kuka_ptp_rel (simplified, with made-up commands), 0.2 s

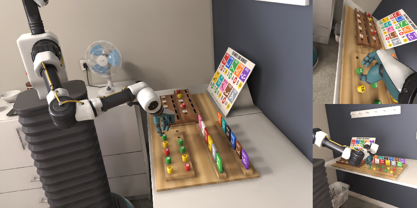R joints 1 61 98 84 -66 -42, 421 -433 979, 1 0 -100, 71 71 0, 30, tips 15 24 125, 24 69 125, 6 70 125, -10 40 66, -22 39 60. Torso joints 457. Base. Camera 122 -1472 1574, 24 89 -39, 94 -31 -12

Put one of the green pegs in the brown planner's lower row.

PTP_REL {A1 0.83, A2 -2.28, A3 -1.53, A4 -1.61, A5 -1.10, A6 -1.21}
GRIP(28.3)
SET_thumb({thumb_x 0.0, thumb_y 3.7, thumb_z 0.1})
SET_index({index_x 0.0, index_y -2.0, index_z 0.0})
SET_middle({middle_x 0.0, middle_y -3.0, middle_z -0.1})
